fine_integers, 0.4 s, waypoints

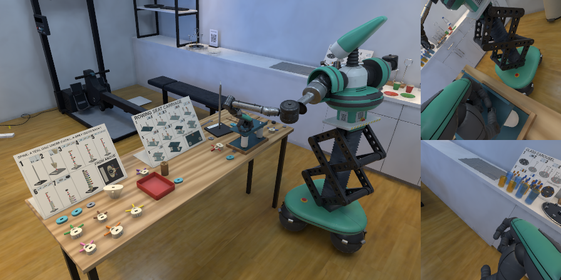R 547 -363 169, 27 22 -94, 64 -77 1, 34, tips 16 13 110, 15 80 110, 6 44 74, -10 40 66, -21 39 60. L 235 582 122, 1 0 -100, 14 99 0, 1, tips 19 -35 106, 18 -59 107, 6 -43 71, -10 -40 63, -21 -39 57. Base. Camera -1008 1512 940, 76 -43 -49, -49 -87 1
54663,-36259,16913,-28081,-10141,-5031,3395,1554,1295,10971,1525,8001,11028,610,4377,7445,-997,4003,6593,-2105,3935,5956,23537,58157,12198,2256,31268,-44,135,1856,-3476,10566,1827,-5876,10743,611,-4347,7079,-964,-3979,6342,-2096,-3945,5730,0,0,0

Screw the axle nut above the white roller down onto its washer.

54650,-36268,16921,-28078,-10140,-5035,3401,1558,1303,10967,1515,7986,11023,629,4368,7480,-1002,4011,6521,-2147,3926,5893,23602,58140,12257,-1551,31367,-60,711,1825,-3047,10666,1824,-6153,10727,609,-4352,7305,-972,-3987,6461,-2104,-3951,5870,-2,4,-2
